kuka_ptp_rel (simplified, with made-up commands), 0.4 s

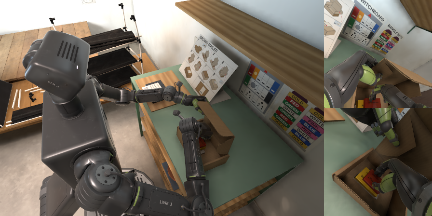R joints 54 28 -64 109 30 -85 55, 492 -53 845, 0 -1 -100, 98 21 0, 24, tips 16 28 124, 23 66 125, 6 66 125, -10 40 66, -22 39 60. L joints 32 24 -36 101 44 -33 77, 563 -5 950, 16 -95 -26, -99 -16 0, 3, tips 13 -33 123, 21 -50 124, 1 -52 124, -10 -40 58, -21 -40 53. Torso joints 376. Base. Camera 131 -437 1611, 26 62 -74, 92 -40 -1

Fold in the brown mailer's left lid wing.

R: GRIP(21.2)
R: SET_thumb({thumb_x -1.9, thumb_y 3.6, thumb_z -0.6})
R: SET_index({index_x -0.7, index_y -1.5, index_z -0.8})
R: SET_middle({middle_x 0.0, middle_y -2.5, middle_z 0.0})
R: SET_little({little_x 0.9, little_y 0.0, little_z -1.1})
L: GRIP(0.0)
L: SET_thumb({thumb_x 0.5, thumb_y -2.3, thumb_z -1.4})
L: SET_index({index_x -0.3, index_y -1.1, index_z -0.2})
L: SET_ring({ring_x -0.9, ring_y -0.8, ring_z -1.5})
L: SET_little({little_x -0.4, little_y -1.0, little_z -1.4})
